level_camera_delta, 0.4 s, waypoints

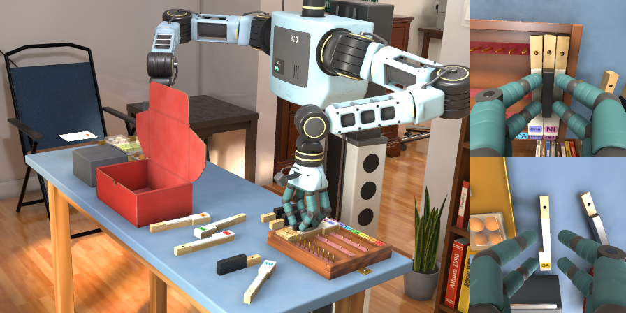R -191 510 1694, 0 100 0, 59 0 -81, 22, tips 19 -19 131, 19 19 131, -19 19 131, -19 -19 131. L 168 546 1256, 0 100 1, -62 -1 79, 13, tips 19 15 130, 19 -14 131, -19 -15 130, -19 14 131. Base. Camera 595, 1 31 95, 100 -3 0

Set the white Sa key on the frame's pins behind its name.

R500500500499501500501t500500500i500500500m500500500r500500500 L489479498500500500507t500503501i500496500m500496500r500506500 B500500500
